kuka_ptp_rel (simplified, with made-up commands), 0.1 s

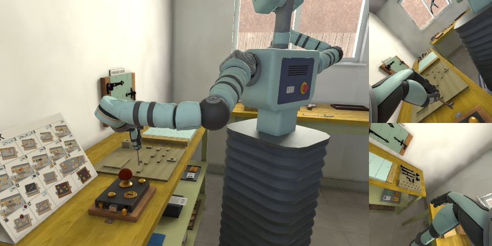R joints -13 98 41 114 122 -94 55, 365 -424 416, 0 0 -100, 100 0 0, 81, tips 13 -10 103, 18 89 104, 3 90 105. L joints -44 55 47 88 153 -109 -46, 132 572 161, 6 -22 -97, -71 68 -19, 0, tips 13 -33 104, 20 -41 105, 5 -42 105. Torso joints 391. Base. Camera -632 953 478, 77 -59 -27, -60 -80 2

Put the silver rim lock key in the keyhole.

L: PTP_REL {A1 0.31, A2 1.44, A3 -0.72, A4 -6.36, A5 2.58, A6 -3.83, A7 -2.21}
